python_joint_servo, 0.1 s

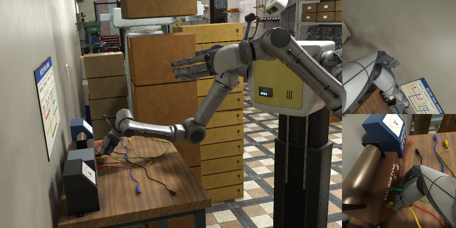R joints 15 24 23 86 -6 -82 121, 577 -677 35, 70 -5 -71, -48 -77 -42, 13, tips 16 30 122, 18 72 124, 7 47 79, -11 43 72. L joints 59 44 -17 108 -119 59 -66, 647 20 540, 19 -98 -8, -95 -20 24, 104, tips 9 10 133, 25 -112 135, 7 -113 135, -11 -113 131. Torso joints 796. Base. Camera 1360 723 656, -65 -72 -27, -73 68 -6
right.servo_j([0.253, 0.426, 0.394, 1.497, -0.100, -1.424, 2.117])
right.gripper.move(0.013)
right.move_thumb(0.016, 0.030, 0.122)
right.move_index(0.018, 0.072, 0.124)
right.move_middle(0.007, 0.047, 0.079)
right.move_ring(-0.011, 0.043, 0.072)
left.servo_j([1.028, 0.772, -0.304, 1.889, -2.084, 1.024, -1.145])
left.gripper.move(0.104)
left.move_thumb(0.009, 0.010, 0.133)
left.move_index(0.025, -0.112, 0.135)
left.move_middle(0.007, -0.113, 0.135)
left.move_ring(-0.011, -0.113, 0.131)
torso.move(0.796)
base.move(0.000, 0.000, 0.000)

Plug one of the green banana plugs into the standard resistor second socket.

right.servo_j([0.236, 0.437, 0.391, 1.562, -0.074, -1.473, 2.102])
right.gripper.move(0.012)
right.move_thumb(0.017, 0.031, 0.122)
right.move_index(0.018, 0.071, 0.124)
right.move_middle(0.007, 0.047, 0.081)
right.move_ring(-0.011, 0.044, 0.074)
